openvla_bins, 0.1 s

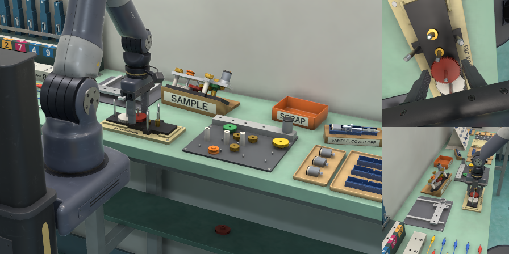R -151 -35 1829, -1 91 42, -44 37 -82, 60. Base. Camera 782, 1 -91 -42

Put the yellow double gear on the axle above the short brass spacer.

129 121 124 128 128 128 139 128 128 128
